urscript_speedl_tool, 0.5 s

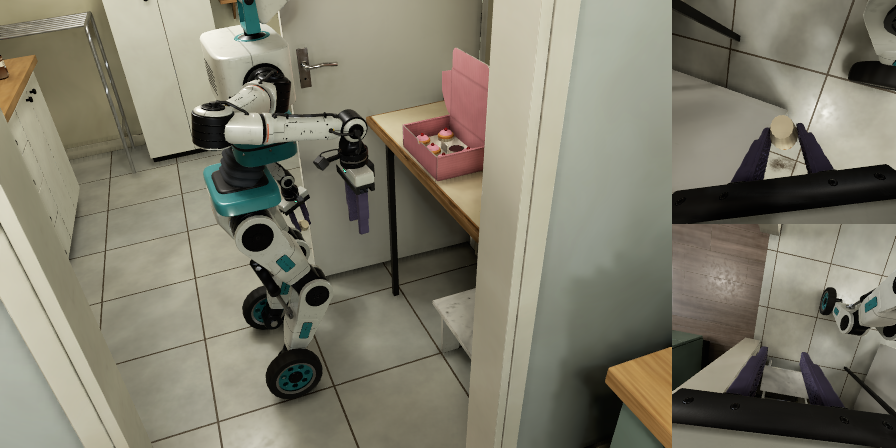R -14 778 1161, 0 100 0, -35 0 94, 55. L -260 1315 1970, 15 98 16, -74 22 -64, 43. Base. Camera 1679, -5 56 83, 100 9 0

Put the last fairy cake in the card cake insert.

speedl(in_tool([0.000, 0.000, 0.000, 0.00, 0.00, 0.00]), a=5) # right
rq_move(145) # right
speedl(in_tool([0.000, 0.000, 0.000, 0.00, 0.00, 0.00]), a=5) # left
rq_move(170) # left
set_base([-0.118, -0.003, 0.082])
